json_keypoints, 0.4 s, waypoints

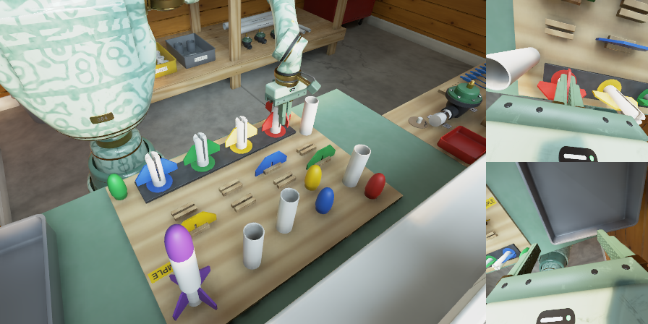R 477 -254 249, 0 0 -100, 0 -100 0, 110. L 331 480 89, 8 1 -100, 13 -99 0, 3. Base. Camera 909 68 620, -63 30 -71, 43 90 1
{"right": {"points": [477.7, -253.8, 369.5, 477.4, -189.0, 249.4, 477.5, -319.0, 249.6]}, "left": {"points": [321.8, 479.4, 208.5, 332.4, 468.4, 88.9, 329.2, 491.6, 88.8]}, "base": [0.0, 0.0, 0.000]}

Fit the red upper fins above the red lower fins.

{"right": {"points": [478.1, -253.9, 369.1, 477.8, -189.1, 249.0, 477.9, -319.1, 249.2]}, "left": {"points": [321.9, 480.1, 204.5, 332.3, 470.9, 84.9, 329.5, 491.0, 84.8]}}
